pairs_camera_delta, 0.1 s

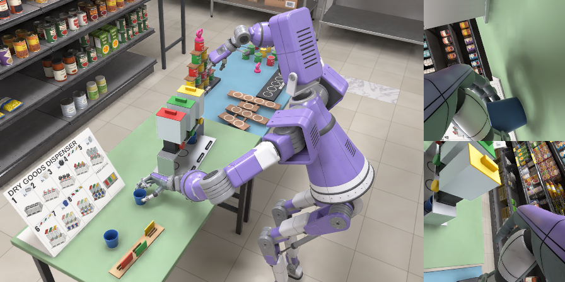R 13 -345 1912, -20 50 84, -88 28 -38, 38, tips 15 10 125, 15 83 126, 6 44 74, -10 40 66. L -292 219 1632, -84 54 -6, 43 58 -69, 48, tips 15 -12 124, 24 -74 126, 6 -76 125, -10 -40 66. Base. Camera 1248, 3 -78 -63

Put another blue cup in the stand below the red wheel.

R: grip=-1 thumb thumb_x=-1 thumb_y=+0 thumb_z=+0 index index_x=+0 index_y=+0 index_z=+0 middle middle_x=+0 middle_y=+0 middle_z=+0 ring ring_x=+0 ring_y=+0 ring_z=-1 | L: position x=+0 y=+0 z=+0 grip=-17 thumb thumb_x=+1 thumb_y=-18 thumb_z=-2 index index_x=-1 index_y=+6 index_z=-1 middle middle_x=+0 middle_y=+8 middle_z=-2 ring ring_x=+0 ring_y=+0 ring_z=-2
